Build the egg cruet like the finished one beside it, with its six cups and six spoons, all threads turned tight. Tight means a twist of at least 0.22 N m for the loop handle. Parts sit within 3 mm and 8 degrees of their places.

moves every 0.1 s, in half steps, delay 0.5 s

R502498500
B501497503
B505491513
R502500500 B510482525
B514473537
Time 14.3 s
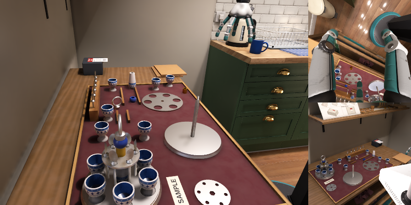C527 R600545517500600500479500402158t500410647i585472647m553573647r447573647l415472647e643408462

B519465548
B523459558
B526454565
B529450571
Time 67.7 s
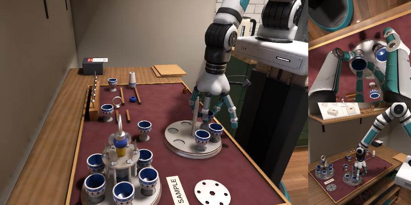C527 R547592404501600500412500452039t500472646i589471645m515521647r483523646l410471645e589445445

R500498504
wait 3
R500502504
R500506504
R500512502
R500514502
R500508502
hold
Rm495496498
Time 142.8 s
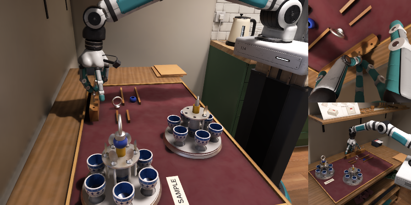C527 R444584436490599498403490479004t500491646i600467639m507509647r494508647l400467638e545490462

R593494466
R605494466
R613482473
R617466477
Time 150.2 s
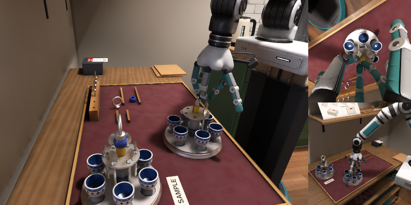C527 R540566396493600499406493467015t500485646i607465634m510513647r491512647l393465634e598437453

R393530557498502502500i504499496l498499498
R395528562498504504500l497499497
R394524566500506504500i504499496
R394520568500506504500l499500499
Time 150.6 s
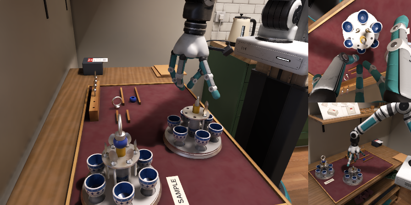C527 R518566402494600499406494467016t500484647i609464632m509513647r491513646l388464630e586443452

R396516572498506504500l499500499
R398512574498508504500l498500498
R400506576500508504500
R400500576500506504500
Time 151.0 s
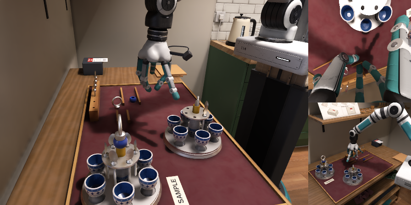C527 R494573414493600498405493468016t500484647i610464632m509513647r491513646l388463630e571453455

R400492576498506504500l497499497
R404480570
R415472558500504502500
R439488539l498499498
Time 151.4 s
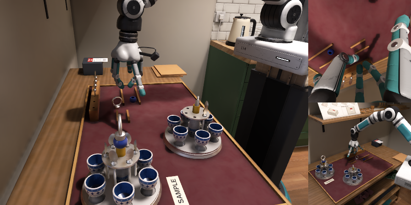C527 R471576429492600498404492474016t500484647i610464632m509513647r491513646l389464631e559464460

R466512519
R486526508
R498530502
R502528500
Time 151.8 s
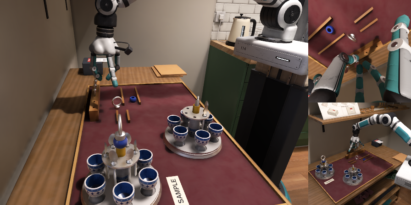C527 R449574445490600497403490477016t500484647i610465632m509513647r491513646l388464630e548479467

R502524500
R502522500
R502520500
R502516500
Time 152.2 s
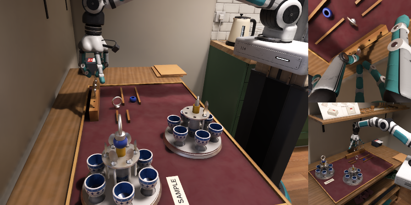C527 R442577449490599498403490478016t500484647i610465632m509513647r491513646l387463629e545487468

R502510500
R502504500
hold
hold
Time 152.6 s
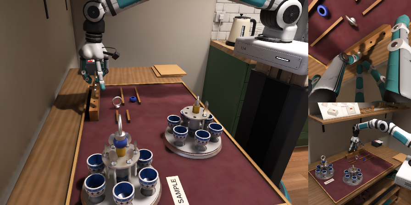C527 R442583449490599498403490478016t500484647i610465632m509513647r491513646l387463629e544490467

R504498502
hold
Rt500502499i503499497m500499500
R504498500t500505498i501499499m498497499r502498499l502501502
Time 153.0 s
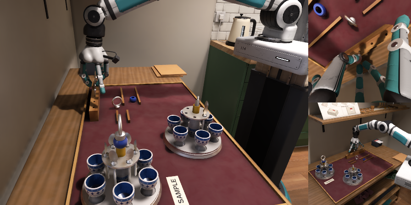C527 R442585448490599498403490478016t500484647i610465632m509513647r491513646l387463629e544491467

Rt500502500i503499497m499499500r500499500l501500500
R504498500t500504500m498497500r502497500
Rt500503501m498497501r502497501
Rt500504500m497496500
Rt500505500m497496500r503496500l499500500
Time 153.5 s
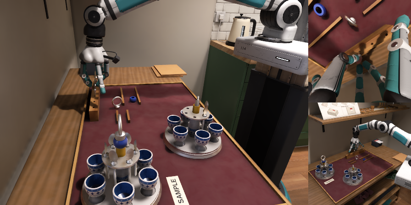C527 R442585449490599498403490478015t500485646i610465632m509512647r491513646l387463629e544490467

Rm497496500r504495499
Rt500501499m498498498r504496500
Rt500504497i502499498m496495496r503497497l502501502
Ri499500501r503497496l504501504
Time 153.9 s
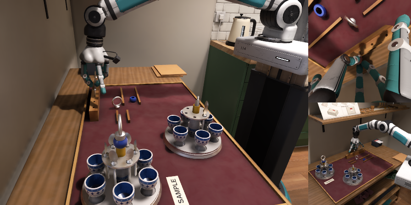C527 R442585448490599498403490478007t500490647i610464632m507510647r492510647l388463629e544490467

Rt500505497i498501502m496496497l505502504
Ri497501502l505502504
Ri497501502r503497498l505502504
Ri498501502l506502505
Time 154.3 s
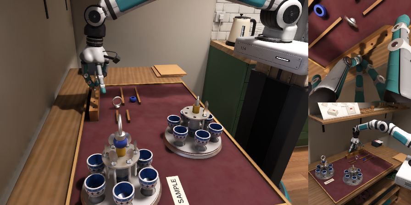C527 R442585448490599498403489478004t500490647i610464632m507508648r493508649l387463629e544490467

Ri495502504l506502505
hold
R502498500i499500501l501500500
Ri499500500l499499499
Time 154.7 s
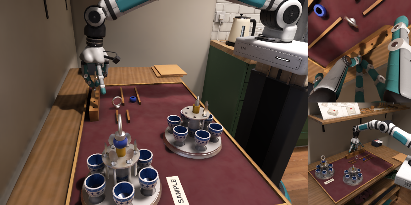C527 R442585448490599498403490478004t500491647i607465635m506508647r493508647l393465634e544490467

R504498500i500500499l500500499
Rl502501501
Ri498501501m497496497
R502494500
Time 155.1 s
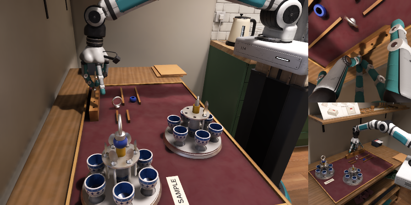C527 R442585448490599498403490478004t500491647i602467638m506508647r493508647l399467639e544490467

R502474500
R502450500
R506432502
R516428506
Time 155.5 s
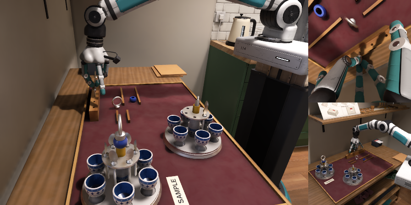C527 R442585448490599498403490478004t500491647i602467637m506508647r493508647l400468639e544490467

R540446513
R566472520
R584486520
R598492516
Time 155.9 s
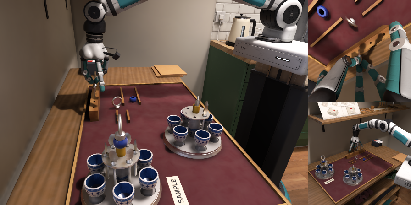C527 R442578448490599498403489478004t500491647i600468639m507508647r493508647l400468639e546485468

R608496511500502498500
R618490499500520498500
R624480485498542496500
R617466467496562494500
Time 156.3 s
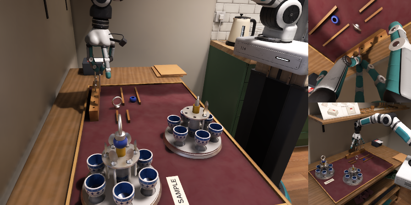C527 R452569451489599498403489478004t500491647i600468639m507508647r493508647l400468639e555467470

R605458454496576492500
R591454448498582492500
R577452444498584494500
R567450440498584494500
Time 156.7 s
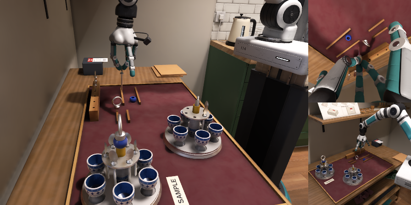C527 R476567452489599498401489489004t500491647i600468639m507508647r493508647l400468639e571449470

R561448437498582494500
R557448437500582496500
R554444431500582496500
R550442425500582498500
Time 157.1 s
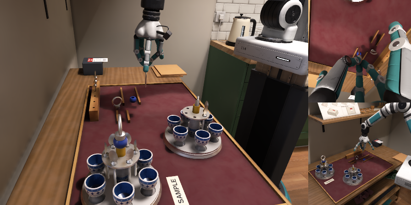C527 R498558442493600501411493544004t500491647i600468639m507508647r493508647l400468639e586439468

R548440419502582498500
R550438411502582498500
R550442401502572498500
R550454395502546500500
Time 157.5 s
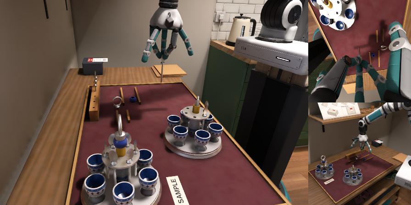C527 R512547428497600504453495588004t500491647i600468639m507508647r493508647l400468639e595435465

R544482399502524500500
R534522419
R521554446
R511566474
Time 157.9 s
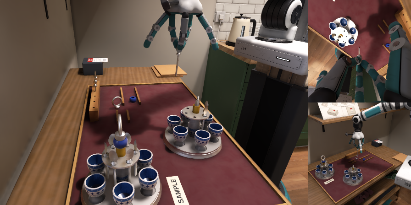C527 R523534409501600506512494599004t500491647i600468639m507508647r493508647l400468639e599434461

R504560492
R502544500
R502530504
R502526504
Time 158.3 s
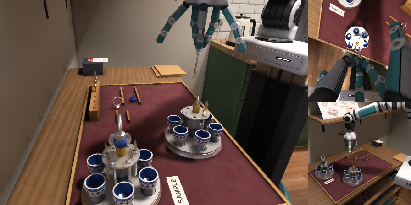C527 R532534389502600508528492596004t500491647i600468639m507508647r493508647l400468639e598438452

R502524502
R502522502
R500518504
R500514504
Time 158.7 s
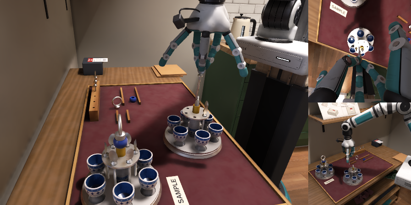C527 R532546386502600508528492596004t500491647i600468639m507508647r493508647l400468639e595440448

R500510502
R502504502
hold
hold
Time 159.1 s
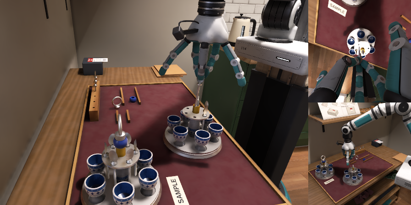C527 R533551386502600507528492596004t500491647i600468639m507508647r493508647l400468639e594442447

hold
hold
R500498504
hold
